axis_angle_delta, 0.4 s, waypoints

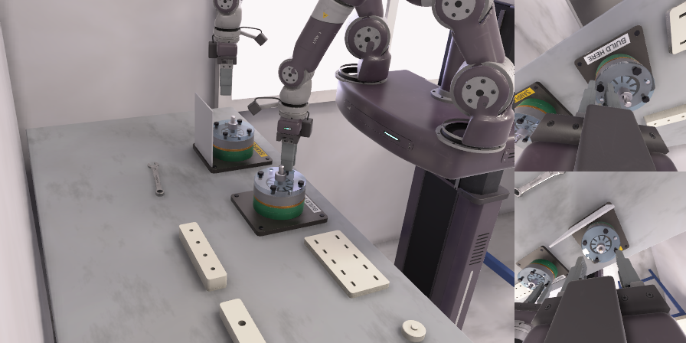R 348 -379 1053, 0 0 -100, -33 -94 0, 56. L 294 -105 953, 0 0 -100, 62 79 0, 20. Base. Camera 844 872 1527, -38 -79 -47, -91 41 6

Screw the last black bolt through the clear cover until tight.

right position: 0.0 0.0 0.0
left position: 0.0 0.0 -0.1; rotation: 0.01 0.04 1.00 2.5; gripper: 2.7
base: 0.0 0.0 0.0
